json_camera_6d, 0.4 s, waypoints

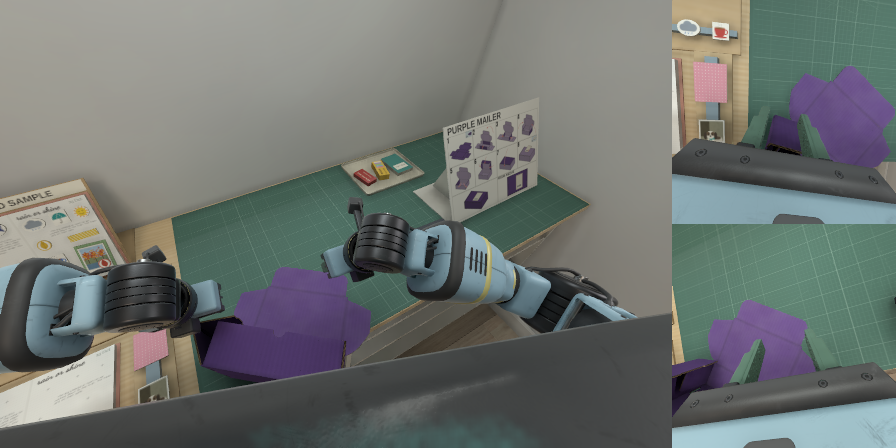R 8 82 570, -28 26 93, 90 -28 34, 57. L -253 168 513, -9 38 92, 95 -25 20, 40. Base. Camera 631, 0 -67 -74
{"right": {"position": [0.008, 0.082, 0.570], "rotation": [-0.345, -0.926, 0.153, 0.897, -0.278, 0.344], "gripper": 0.057}, "left": {"position": [-0.253, 0.168, 0.513], "rotation": [-0.311, -0.888, 0.339, 0.946, -0.253, 0.203], "gripper": 0.040}, "base": [0.000, 0.000, 0.000]}

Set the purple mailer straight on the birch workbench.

{"right": {"position": [0.011, 0.131, 0.548], "rotation": [-0.201, -0.790, 0.579, 0.970, -0.077, 0.232], "gripper": 0.054}, "left": {"position": [-0.289, 0.134, 0.497], "rotation": [-0.358, -0.862, 0.360, 0.934, -0.321, 0.159], "gripper": 0.040}, "base": [0.000, 0.000, 0.000]}
